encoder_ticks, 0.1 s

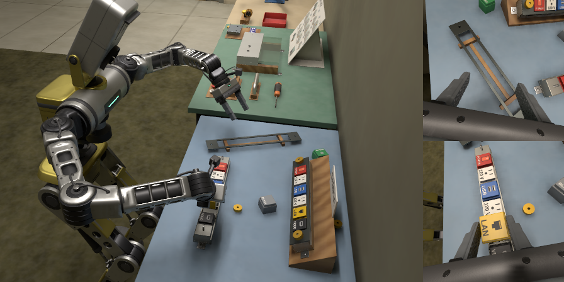R joints 88 54 -89 86 -54 71 -68, 489 -179 907, -4 65 -76, 100 6 1, 44. L joints 66 69 -56 120 -110 69 29, 492 251 946, 60 -23 -76, -35 -93 0, 79. Torso joints 320. Base. Camera 704 -1039 1747, -19 79 -58, 97 25 1
3054,2660,1036,3025,1432,2861,1274,44,2803,2833,1412,3412,798,2829,2376,79,320,0,0,2048

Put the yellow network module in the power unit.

3049,2660,1035,3026,1430,2857,1273,30,2803,2833,1412,3413,798,2829,2376,79,320,0,0,2048
